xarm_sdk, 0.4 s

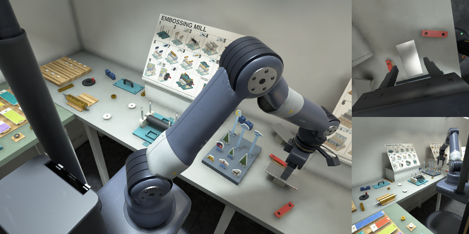R 411 -335 84, 0 0 -100, -99 12 0, 71. Base. Camera -195 -220 702, 65 37 -66, 54 -84 5
arm.set_servo_cartesian([411.3, -334.9, 83.9, -179.9, 0.2, -96.7])
arm.set_gripper_position(546)
base.move(0.0, 0.0, 0.0)

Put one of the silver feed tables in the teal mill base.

arm.set_servo_cartesian([411.2, -334.3, 81.8, -179.7, 0.1, -96.7])
base.move(0.0, -0.1, 0.0)
